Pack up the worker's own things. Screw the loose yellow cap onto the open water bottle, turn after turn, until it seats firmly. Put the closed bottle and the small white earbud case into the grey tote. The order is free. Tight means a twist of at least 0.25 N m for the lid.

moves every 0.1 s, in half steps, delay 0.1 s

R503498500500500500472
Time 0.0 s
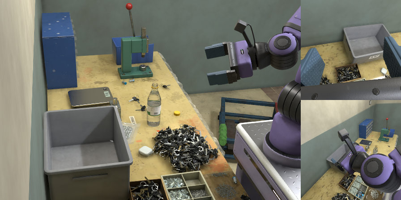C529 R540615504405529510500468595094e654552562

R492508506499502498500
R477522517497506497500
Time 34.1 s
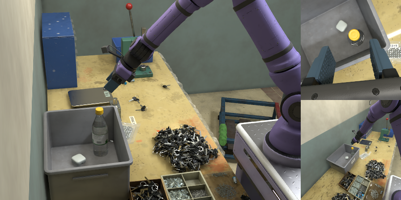C529 R462682599438578502504500600055e563570571

hold
hold
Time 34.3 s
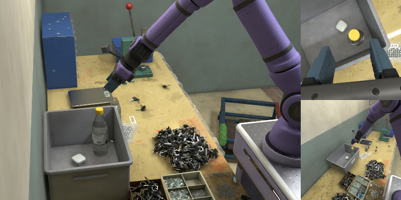C529 R462682599438578502504500600055e563570571

hold
hold
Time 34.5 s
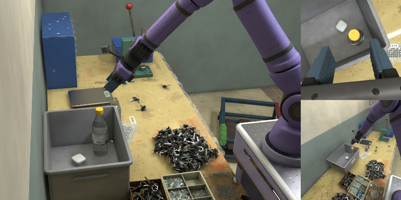C529 R462682599438578502504500600055e563570571

done
